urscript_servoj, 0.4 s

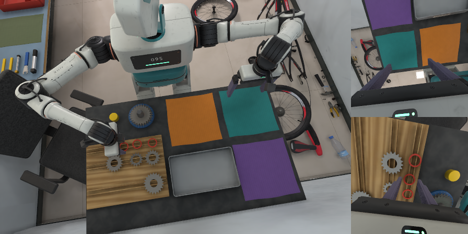R joints 107 49 -100 107 -79 89 -34, 438 -222 46, 0 0 -100, -100 -1 0, 55. L joints 139 69 -102 112 -60 115 -133, 329 339 218, 0 0 -100, 0 -100 0, 128. Torso joints 300. Base. Camera 635 23 939, -32 2 -95, 15 99 -3
servoj([1.8623, 0.8609, -1.7453, 1.8746, -1.3731, 1.5603, -0.5855]) # right
rq_move(145) # right
servoj([2.4332, 1.2114, -1.7727, 1.9490, -1.0402, 2.0115, -2.3126]) # left
rq_move(0) # left
set_torso([0.300])
set_base([0.000, 0.000, 0.0000])

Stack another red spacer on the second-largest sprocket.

servoj([1.8533, 0.8644, -1.7495, 1.8833, -1.3873, 1.5488, -0.5800]) # right
